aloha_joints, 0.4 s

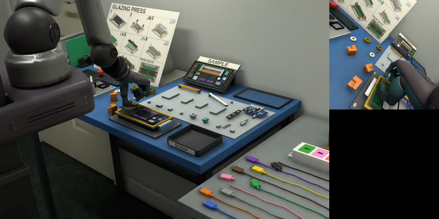R joints -40 54 -12 128 8 -36 17, 413 167 31, 1 0 -100, 98 20 1, 10, tips 18 28 108, 18 64 108, 7 44 73, -10 39 63, -21 39 58. Torso joints 763. Base. Camera -308 -952 617, 54 73 -42, 78 -63 -8
[-0.701, 0.934, -0.216, 2.237, 0.133, -0.628, 0.291, 0.11, 0.018, 0.028, 0.108, 0.018, 0.064, 0.108, 0.007, 0.044, 0.073, -0.010, 0.039, 0.063, -0.021, 0.039, 0.058, 0.763, 0.000, 0.000, 0.000]

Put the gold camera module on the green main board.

[-0.735, 0.954, -0.270, 2.198, -0.026, -0.721, 0.144, 0.09, 0.017, 0.031, 0.106, 0.017, 0.064, 0.108, 0.007, 0.044, 0.073, -0.010, 0.040, 0.065, -0.021, 0.039, 0.059, 0.762, 0.000, 0.000, 0.000]
